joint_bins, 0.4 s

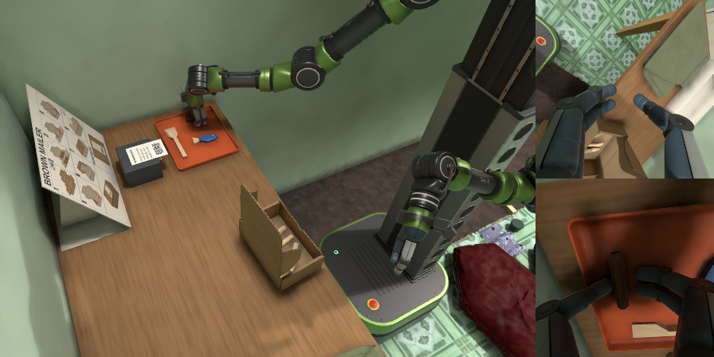R joints 32 34 50 -37 -65 -112, 572 -597 5, 0 0 -100, -1 100 0, 28, tips 0 -23 129, 12 23 131, -12 22 130. L joints -20 -26 141 -54 -76 -126, 386 255 177, 32 27 -91, 69 58 42, 23, tips 0 21 146, 12 -20 147, -12 -20 147. Torso joints 652. Base. Camera 915 513 1019, -34 -56 -76, -88 46 5

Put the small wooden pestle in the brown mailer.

128 128 128 128 128 128 42 128 131 129 128 124 128 128 125 129 128 128 128 128 128 128 47 128 128 128 128 128 128 128 128 128 128 128 128 128
